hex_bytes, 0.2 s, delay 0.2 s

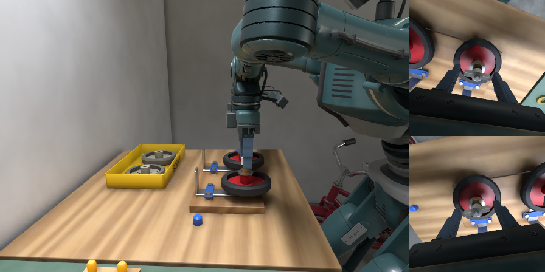R 107 228 854, 0 100 1, -3 1 -100, 66. L 92 227 686, -1 100 0, -3 0 -100, 66. Base. Camera 1137, -1 24 97, 100 3 0

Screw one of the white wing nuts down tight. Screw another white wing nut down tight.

8957A980D80080080066E76C85181280080080066F800800800
